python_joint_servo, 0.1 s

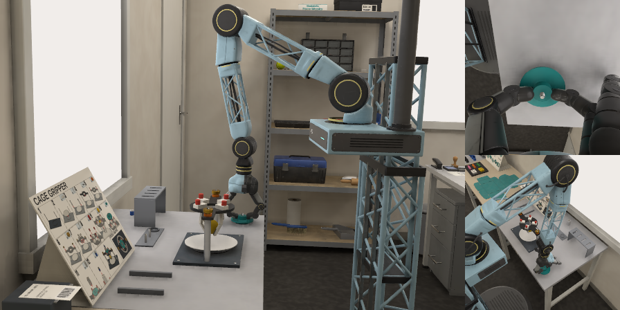R joints 19 56 -1 137 -4 -13 -12, 414 -129 16, 0 0 -100, 100 -7 0, 27, tips 0 -27 157, 30 117 164, 0 24 158, -30 119 162. Torso joints 651. Base. Camera 515 1873 574, -3 -99 -15, -100 2 3
arm.servo_j([0.333, 0.984, -0.017, 2.390, -0.062, -0.236, -0.214])
arm.gripper.move(0.027)
arm.move_thumb(0.000, -0.027, 0.157)
arm.move_index(0.030, 0.117, 0.164)
arm.move_middle(0.000, 0.024, 0.158)
arm.move_ring(-0.030, 0.119, 0.162)
torso.move(0.651)
base.move(0.000, 0.000, 0.000)

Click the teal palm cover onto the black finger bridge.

arm.servo_j([0.333, 0.979, -0.016, 2.393, -0.062, -0.235, -0.214])
arm.gripper.move(0.012)
arm.move_thumb(0.000, -0.011, 0.149)
arm.move_index(0.030, 0.110, 0.169)
arm.move_middle(0.000, -0.001, 0.146)
arm.move_ring(-0.030, 0.111, 0.168)
